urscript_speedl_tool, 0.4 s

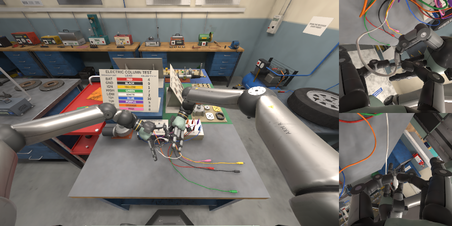R -7 526 321, -49 51 -70, 49 -50 -71, 4, tips 0 -13 128, 23 79 145, 0 9 130, -23 86 142. L -18 507 319, 83 53 -18, 49 -51 71, 23, tips 0 21 128, 23 -101 131, 0 -19 131, -23 -100 131. Base. Head 0 44. Camera 690, 0 70 72, 100 0 0

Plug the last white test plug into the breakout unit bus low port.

speedl(in_tool([-0.001, 0.000, 0.001, 0.00, 0.00, 0.00]), a=5) # right
rq_move(255) # right
set_thumb([0.000, 0.000, 0.000]) # right
set_index([0.000, 0.000, 0.000]) # right
set_middle([0.000, 0.000, 0.000]) # right
set_ring([0.000, 0.000, 0.000]) # right
speedl(in_tool([0.013, 0.000, 0.013, 0.00, 0.00, 0.00]), a=5) # left
rq_move(209) # left
set_thumb([0.000, 0.000, 0.000]) # left
set_index([0.000, 0.000, 0.000]) # left
set_middle([0.000, 0.000, 0.000]) # left
set_ring([0.000, 0.000, 0.000]) # left
set_base([0.000, 0.000, 0.000])
set_head([0.00, 0.00])
